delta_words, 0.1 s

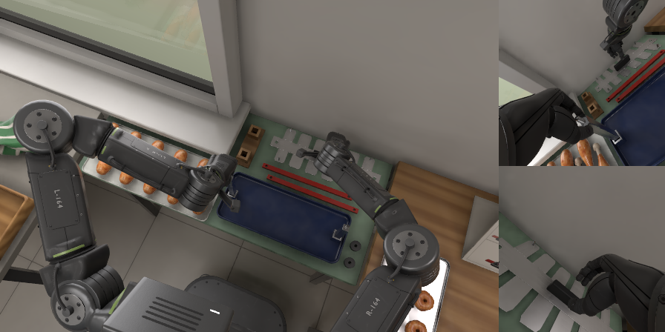R 211 1013 428, 1 100 0, 39 -1 92, 30, tips 13 18 105, 20 61 105, 5 61 105, -9 34 55, -18 32 50. L -67 894 307, -1 100 0, -39 0 -92, 4, tips 14 -28 105, 13 -52 105, 5 -38 53, -9 -36 47, -18 -35 43. Base. Camera 1839, -2 93 35, 100 2 0

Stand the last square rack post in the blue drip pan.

R right 0 close 1t500500500i501500500m500500500r500500499l500500500 L down 8 close 4t501488496i502511496m500500500r500501500l500500500 B500500500
